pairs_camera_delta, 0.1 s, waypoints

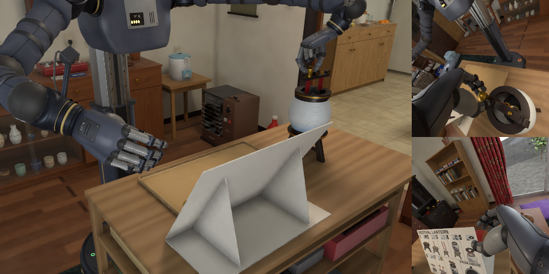R -97 9 685, 73 24 64, 56 34 -76, 34, tips 15 23 125, 21 71 125, 4 71 125, -12 72 122, -28 74 109. L 341 -225 1215, 0 91 41, 100 2 -2, 18, tips 20 -29 124, 25 -63 126, 5 -62 125, -10 -43 56, -22 -42 51. Base. Camera 618, 1 -91 -41

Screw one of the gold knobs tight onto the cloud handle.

R: position x=+0 y=+0 z=+0 rotation rx=-0.3 ry=+0.0 rz=+0.3 grip=+1 thumb thumb_x=+0 thumb_y=+0 thumb_z=+0 index index_x=+0 index_y=+0 index_z=+0 middle middle_x=+0 middle_y=-1 middle_z=+0 ring ring_x=+0 ring_y=+0 ring_z=+0 little little_x=+0 little_y=+0 little_z=+0 | L: position x=+0 y=-7 z=-3 rotation rx=+0.1 ry=-2.9 rz=-0.8 grip=+18 thumb thumb_x=-4 thumb_y=+10 thumb_z=+0 index index_x=-1 index_y=-8 index_z=+0 middle middle_x=+1 middle_y=-9 middle_z=+0 ring ring_x=+0 ring_y=+2 ring_z=+6 little little_x=+1 little_y=+2 little_z=+5 | base forward=+0 left=+0 turn_left=+0.0
